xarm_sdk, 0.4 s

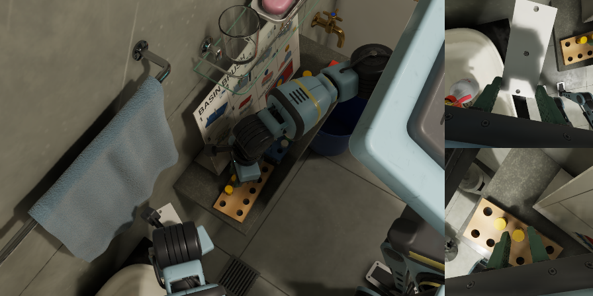R 557 105 26, 14 17 -98, 76 -65 0, 29. L 506 355 174, 15 -7 -99, -42 -91 0, 57. Base. Camera 276 448 1101, 30 -33 -90, -82 -58 -6
right.set_servo_cartesian([557.4, 104.9, 26.4, -179.8, -12.6, 49.6])
right.set_gripper_position(222)
left.set_servo_cartesian([506.0, 355.0, 173.7, -179.8, -9.2, -25.1])
left.set_gripper_position(443)
base.move(0.0, 0.0, 0.0)

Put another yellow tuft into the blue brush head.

right.set_servo_cartesian([557.5, 104.8, 34.4, -179.8, -12.6, 49.6])
right.set_gripper_position(107)
left.set_servo_cartesian([505.9, 354.8, 173.8, -179.8, -9.2, -25.1])
left.set_gripper_position(366)
base.move(0.0, -0.1, 0.0)
